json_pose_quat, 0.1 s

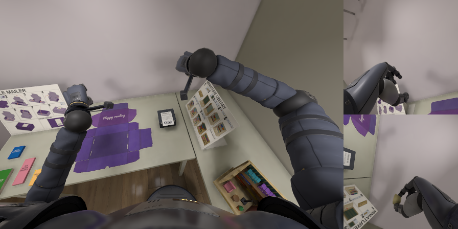R 596 -86 429, 60 -47 -64, 62 78 1, 9, tips 15 28 124, 16 60 126, 6 44 66, -10 41 60, -21 40 54. L 529 398 350, 62 35 -70, -61 -35 -71, 28, tips 14 -18 124, 15 -76 126, 6 -44 74, -10 -40 66, -21 -39 60. Base. Head 0 52. Camera 125 0 723, 61 0 -79, 0 -100 0
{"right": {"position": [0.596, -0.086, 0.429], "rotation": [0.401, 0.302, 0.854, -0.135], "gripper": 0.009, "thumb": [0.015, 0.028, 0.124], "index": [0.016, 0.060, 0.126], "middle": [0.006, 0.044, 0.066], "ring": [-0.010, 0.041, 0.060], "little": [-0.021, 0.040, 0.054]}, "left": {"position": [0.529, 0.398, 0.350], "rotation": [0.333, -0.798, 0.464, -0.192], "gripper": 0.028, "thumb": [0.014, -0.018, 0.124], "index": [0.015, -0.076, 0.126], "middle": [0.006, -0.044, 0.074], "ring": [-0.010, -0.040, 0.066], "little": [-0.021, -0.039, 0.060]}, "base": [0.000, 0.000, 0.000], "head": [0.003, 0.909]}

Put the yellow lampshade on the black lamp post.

{"right": {"position": [0.579, -0.050, 0.420], "rotation": [0.399, 0.314, 0.850, -0.141], "gripper": 0.000, "thumb": [0.016, 0.035, 0.123], "index": [0.016, 0.054, 0.124]}, "left": {"rotation": [0.333, -0.798, 0.464, -0.193], "gripper": 0.027, "middle": [0.006, -0.044, 0.073]}, "base": [0.000, 0.000, 0.001]}
